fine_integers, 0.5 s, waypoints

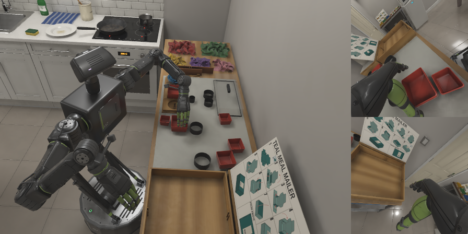R 434 -373 308, 0 0 -100, 100 0 0, 96, tips 15 -12 123, 21 106 124, 4 106 125, -13 107 122, -28 104 102. L 360 299 85, 1 0 -100, -40 91 0, 96, tips 15 21 118, 21 -113 121, 4 -115 120, -13 -116 117, -28 -111 97. Base. Camera 770 -729 1140, -28 67 -69, 90 43 5
43408,-37250,30831,-22211,-22192,11,9600,1494,-1201,12307,2112,10563,12425,394,10632,12533,-1255,10667,12163,-2815,10435,10224,35981,29873,8486,-6467,30654,-34,9600,1532,2149,11754,2126,-11348,12087,422,-11544,12018,-1269,-11606,11659,-2760,-11143,9722,0,0,0

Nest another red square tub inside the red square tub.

43392,-37242,30839,-22216,-22196,0,9600,1492,-1200,12307,2113,10562,12425,393,10631,12533,-1256,10666,12164,-2816,10434,10224,35817,29935,5733,-6464,30664,-29,9600,1523,1266,12287,2123,-10168,12526,425,-10521,12541,-1262,-10660,12159,-2757,-9752,10582,-16,22,1
